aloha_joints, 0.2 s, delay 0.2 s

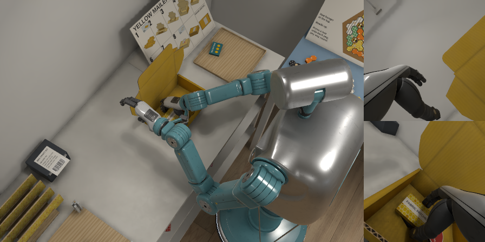R joints 53 0 -61 81 6 -84 60, 543 33 827, 0 0 -100, 100 0 0, 67, tips 15 6 125, 21 87 126, 4 87 125. L joints 27 6 -9 124 -5 -61 12, 596 202 1049, 71 0 -71, -71 0 -71, 73, tips 15 -3 124, 21 -91 126, 4 -91 125. Torso joints 289. Base. Camera 42 718 2365, 26 -39 -88, -82 -57 1
[0.475, 0.107, -0.151, 2.166, -0.093, -1.070, 0.208, 0.76, 0.015, -0.003, 0.124, 0.021, -0.091, 0.126, 0.004, -0.091, 0.125, 0.918, 0.004, -1.063, 1.412, 0.110, -1.474, 1.048, 0.69, 0.015, 0.006, 0.125, 0.021, 0.087, 0.126, 0.004, 0.087, 0.125, 0.289, 0.000, 0.000, 0.000]

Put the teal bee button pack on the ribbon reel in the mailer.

[0.475, 0.107, -0.151, 2.166, -0.093, -1.070, 0.208, 0.76, 0.015, -0.003, 0.124, 0.021, -0.091, 0.125, 0.004, -0.091, 0.125, 0.947, 0.010, -1.062, 1.445, 0.138, -1.517, 1.049, 0.75, 0.015, 0.003, 0.125, 0.021, 0.090, 0.125, 0.004, 0.090, 0.125, 0.289, 0.000, 0.000, 0.000]
